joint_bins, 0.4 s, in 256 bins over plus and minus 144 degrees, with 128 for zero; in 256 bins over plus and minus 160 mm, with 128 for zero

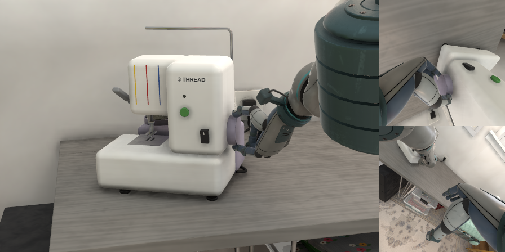R joints 152 5 52 102 -41 -38 47, 469 135 294, 0 0 -100, 78 62 0, 93, tips 15 -10 122, 21 103 119, 4 105 123, -13 105 119, -28 101 98. L joints 106 8 -30 59 -36 -29 -80, 646 606 122, 40 91 -1, 5 0 100, 27, tips 14 -16 122, 13 -82 123, 7 -33 76, -8 -29 70, -17 -30 60. Torso joints 733. Camera -373 117 435, 83 49 -26, 50 -87 -3

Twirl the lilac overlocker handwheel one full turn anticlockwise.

128 128 128 128 128 128 128 255 128 128 128 128 128 128 128 128 128 128 128 128 128 128 128 109 117 100 122 139 128 181 32 126 141 133 126 114 132 128 128 125 128 128 125 128 127 126 128
